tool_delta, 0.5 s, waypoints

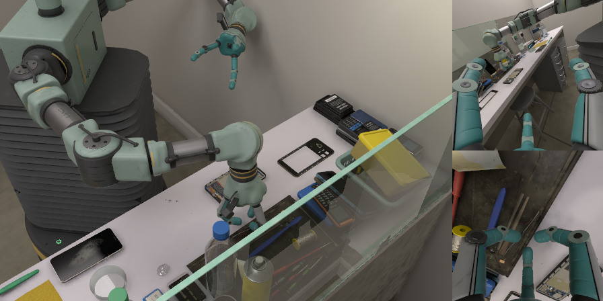R 59 883 654, 9 99 -13, -56 16 81, 25, tips 0 -21 133, 18 10 132, -18 11 132. L -8 784 1157, -30 7 -95, -95 -8 29, 142, tips 0 82 147, 71 -41 147, -71 -41 147. Camera 905, 1 70 71, 100 -1 0

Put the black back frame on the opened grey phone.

R410546433502485526514t500493500i506504500m493503500 L501500500
